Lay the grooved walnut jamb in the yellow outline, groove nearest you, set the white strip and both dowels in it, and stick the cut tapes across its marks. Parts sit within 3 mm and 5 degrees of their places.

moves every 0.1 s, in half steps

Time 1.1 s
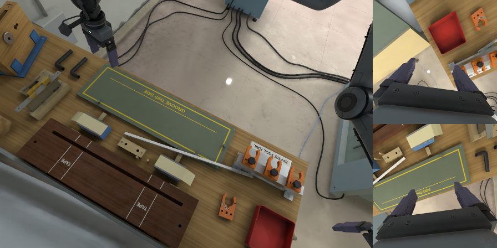C564 R440641381497599490423504564094e451553457 L628645227490599495462501592094e635603319

hold
B500495498
B500482493
B500466486
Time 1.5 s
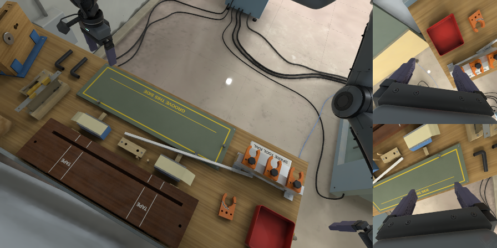C564 R436642385497599490424504565094e449553460 L622644228490599495463501593094e631603320

B500454481
B499451480
B499457483
B500470488
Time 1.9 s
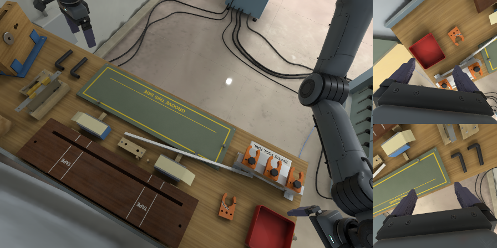C564 R415641405496599491428504569094e434553478 L593645238490599496468501595094e608603328

B500486494
hold
hold
hold
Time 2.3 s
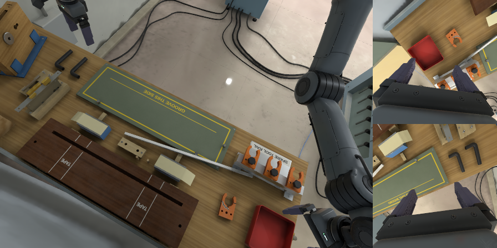C564 R415642406497599490428504570094e432553481 L591645238490599495469501595094e604603330

hold
hold
hold
R500502497498508499462 L497500500497504500462
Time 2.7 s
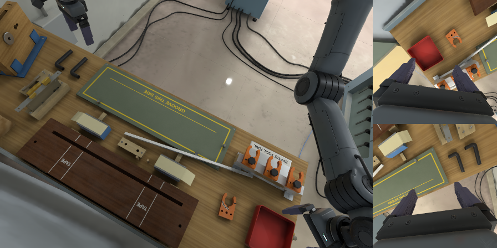C564 R414641406497599490429504570094e432553481 L591645238490599495469501595094e604603329

R496502492496518499500 L493502502497512500500
R495504488494534498500 L486506507494522501500
R492506481491550498500 L481506508489530501500
R491508477488562495500 L476506511486538501500
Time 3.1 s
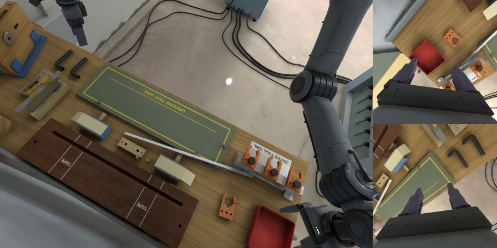C564 R413643403495599486454510588056e432553481 L588646239488599491488508599078e603605332

R488508474487568494500 L473508511484544500500
R487510471485572493500 L471508510483546499500
R487510469484572492500 L471508510481548498500
R487510471484572492500 L470508512481548498500
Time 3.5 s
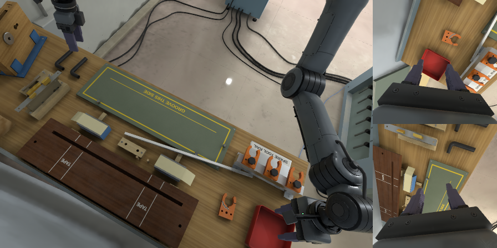C564 R410645396491597479506522597056e432555480 L581647242485597483523521595056e601610339

R486508470482572490500 L470508512483548496500
R485508467479570488500 L469510513481552495500
R485510467479570488500 L467510512477554494500
R485512467479570485500 L465510515475554493500
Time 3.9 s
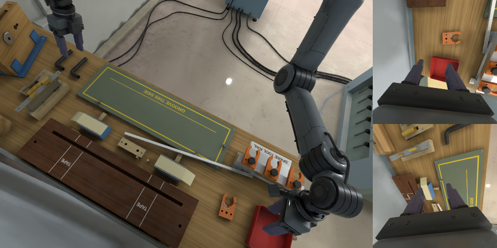C564 R407647389486594470557532575056e432558479 L574649245480595474559533574056e598615346

R485512462476568485500 L462510515473558488500
R482512459474564484500e499508492 L460510514472560487500
R482512459473560483500 L459510515469562485500
R482510459473554486500 L458510517468564482500
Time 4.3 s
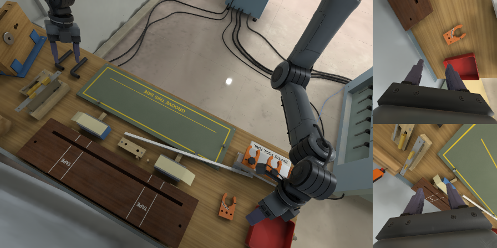C564 R403650380481590460588534533056e432560477 L565651248476590463588536531056e600619353

R485512459475546487500 L459512518467564481500e537516518
R483512458476536491500 L459510515465562479500e551514511
R482512459478528495500 L459510515465560476500
R480512458480518499500 L458510517466558475500
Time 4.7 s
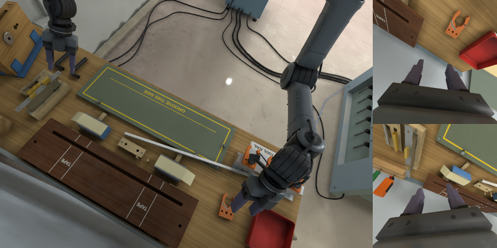C564 R399652371475583451595531504056e432565474 L556654252471583453595520478056e610622355

R480510458482510503500 L459510518465558474500
R483510458484502507500 L459510515463556472500
R483512460487494513500 L459510515463554470500
R482512459489488520500 L458510517461554468500
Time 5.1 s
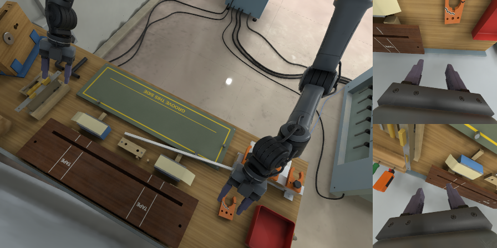C564 R395655362469575442593538500056e433570470 L546656256467576443578488439056e625620351

R482512459493482525500 L458508517460552467500
R482512459496476530500 L460508517460550464500
R482510459498472534500 L459508518459550461500
R482508459500470538500 L458510517459548461500
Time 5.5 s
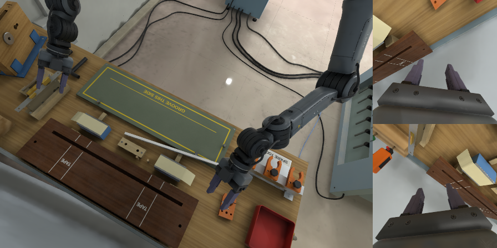C564 R391657353465566433579559516056e434575464 L537658259464566434541448425056e634613343

R482510459504468542500 L458510517459544461500
R483510458508466548500e505512460 L458510520457542457500
R483510460508466550500e504512457 L459510518457542457500
R484508463506468549500 L462508518462536461500
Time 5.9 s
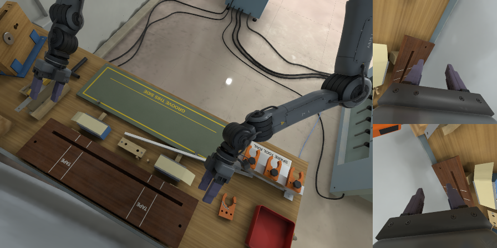C564 R387660344461556427547581536056e435578456 L528660263460555427498420440056e632607335

R486510470507472545500 L469506516467530465500
R491506480507482532500 L477506512475522474500
R495502488505490519500 L485504506484512485500
R499502494501494508500
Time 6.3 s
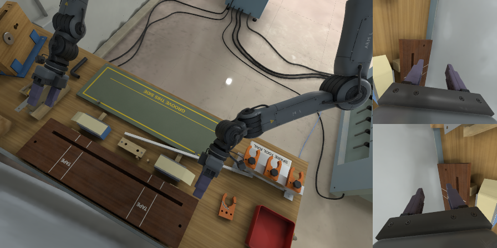C564 R385661340459550424524586544056e436581450 L524661265459550423477413456056e628605331

L497500503498502499500
R500500500
L500500500
hold
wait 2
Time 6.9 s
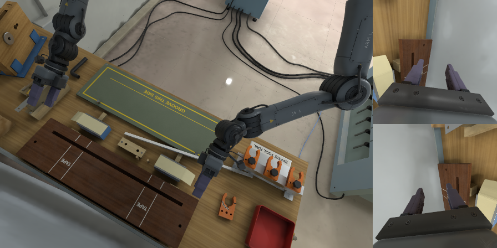C564 R385661340459550424524587544056e436581450 L524661265459550424476413456056e628605331

R500504500 L500504500
R500514500e500512500 L500514500e500514500
R500528500e500528500 L500528500e502530501
R502542501e500540500 L502540501e502540501
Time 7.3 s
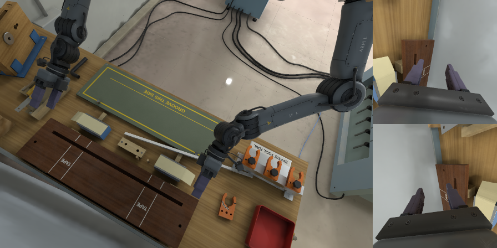C564 R385665340459550424524587544056e436584449 L524665265459550424476413456056e628608331

R502550501e503546497 L500548500e497544503
R500550500e504546495 L500548500e496544502
R500542500e501542498 L501542498e500540500
R500540500e500540500 L501542498e500540500
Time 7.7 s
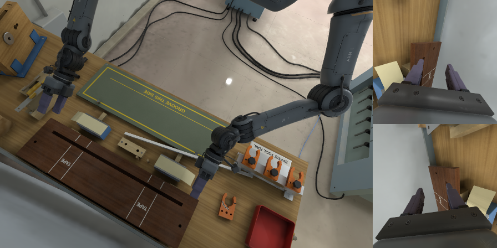C564 R385676340459550424524587544056e437594449 L524676265459550424476413456056e627617332

R500540500e500540500 L500540500e500540500
R500538500e500538500 L499538502e501540498
R500540500e500540500 L500540500e500540500
R500538500e500540500 L501538498e500540500
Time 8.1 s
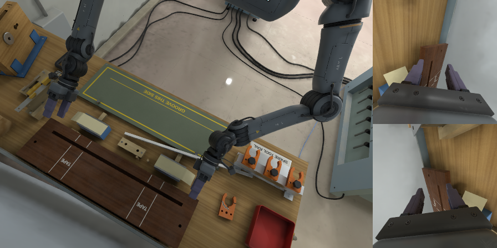C564 R385685340459550424524587544056e437603449 L524685265459550424476413456056e627626332

R500538500e499538502 L500536500e501538498
R500532500e497536503 L500532500e503538497
R500522500e495528506 L500522500e505532497
L500510500
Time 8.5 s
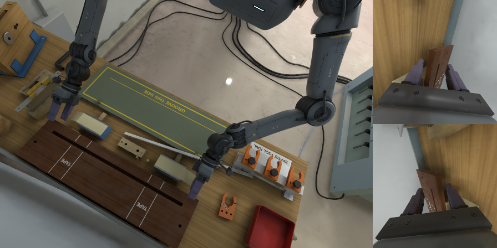C564 R385691340459550424524587544056e436610449 L524691265459550424476413456056e628634331

hold
hold
hold
hold
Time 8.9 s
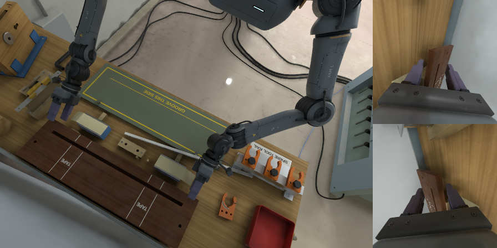C564 R385691340459550424524587544056e436611449 L524691265459550424476413456056e628635331

R495508491 L493508489
R488514477 L488514477
R484518466 L484518466
R481520464 L482522465
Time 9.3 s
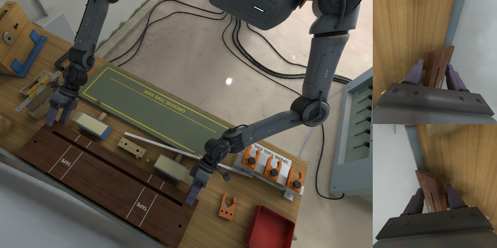C564 R382694334460550423524587544056e438613443 L521694260459550423477413456056e624635331

R481520466499500502500 L482522465
R483514470 L484514469
R489494478496500502500 L488492480496500502500
R495470488492500504500 L495472491492500504500
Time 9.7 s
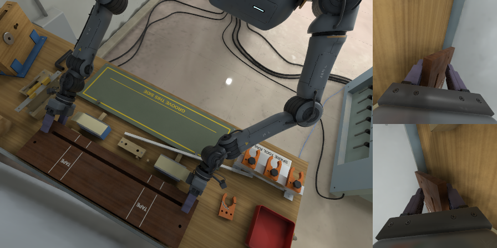C564 R379695329459548422523588542057e443617433 L518695255459548423477412458056e617635331

R497454495488502508500 L495456496489500507500
R495448493485502509500 L495450493486500507500
R495452493486500507500 L496454492486500507500
R495462493489500507500 L496462492489500507500
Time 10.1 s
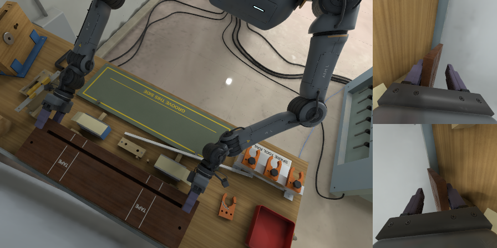C564 R379685328456538418518593533057e441616438 L518685254456539419482408466056e619634330

R497478495 L497478495493500505500
R498492499497500500500
R498498499
R498498499500500500460 L498500499500500500460
